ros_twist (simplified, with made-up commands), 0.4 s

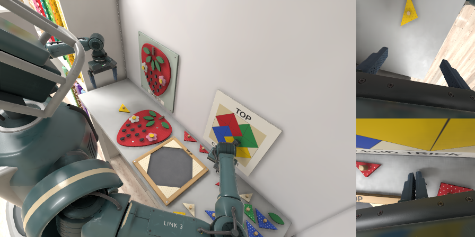R 564 -270 26, 34 10 -94, 26 -97 -1, 4. L 371 404 172, 0 1 -100, -100 -9 0, 110. Base. Camera 79 -434 742, 52 49 -70, 75 -66 9

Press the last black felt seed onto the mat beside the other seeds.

right_twist: {linear: {x: -0.032, y: -0.018, z: 0.000}, angular: {x: 0.00, y: 0.00, z: 0.00}}
right_gripper: {position: 0.007}
left_twist: {linear: {x: 0.000, y: 0.000, z: 0.000}, angular: {x: 0.00, y: 0.00, z: 0.00}}
left_gripper: {position: 0.110}
cmd_vel: {linear: {x: 0.000, y: 0.000}, angular: {z: 0.000}}
